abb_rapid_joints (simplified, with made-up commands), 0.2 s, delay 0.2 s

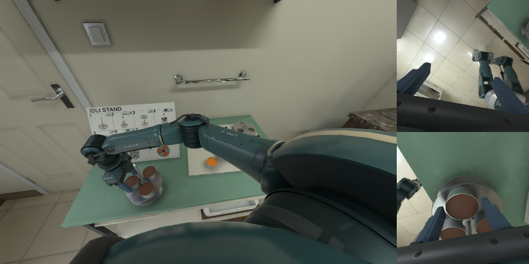R joints 72 0 -89 63 -105 92 4, 475 22 94, -8 -15 -99, 86 -50 0, 65. L joints 22 135 0 107 138 -99 12, 277 401 502, 0 0 -100, 0 -100 0, 110. Torso joints 421. Base. Head -34 41. Camera 99 -47 597, 62 -42 -66, -56 -83 0
T_ROB_R: MoveAbsJ [72.4,-0.5,-89.3,62.6,-105.4,92.5,4.1], v10, fine, tool0;
T_ROB_R: g_MoveTo 64.9;
T_ROB_L: MoveAbsJ [21.9,134.6,0.0,107.1,137.9,-99.5,12.2], v10, fine, tool0;
T_ROB_L: g_MoveTo 110.0;
Set_torso [421.2];
Set_base [0.0,0.0,0.0];
Set_head [-34.4,41.3];

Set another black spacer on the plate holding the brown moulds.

T_ROB_R: MoveAbsJ [76.2,9.1,-85.5,79.9,-102.5,96.3,11.5], v400, fine, tool0;
T_ROB_R: g_MoveTo 54.8;
T_ROB_L: MoveAbsJ [21.8,134.7,0.1,107.1,138.0,-99.4,12.3], v10, fine, tool0;
Set_head [-34.3,41.3];
